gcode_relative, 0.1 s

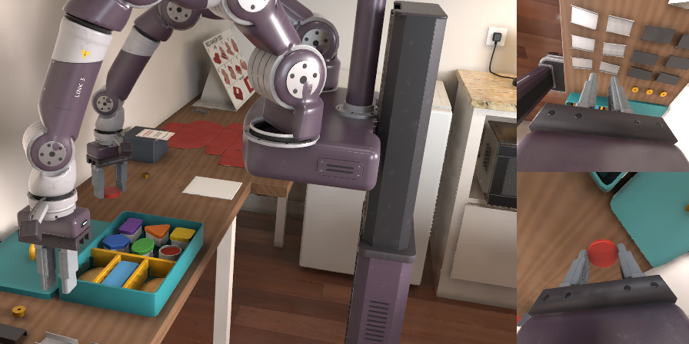R 512 -90 72, 1 1 -100, 51 86 1, 52. L 360 424 147, -1 0 -100, 100 -1 -1, 24. Base. Camera -76 1163 669, 16 -92 -37, -98 -20 6

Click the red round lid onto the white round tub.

T1 G91 G1 X-20.4 Y17.2 Z6.6 A0.0 B0.0 C2.4 S41.6
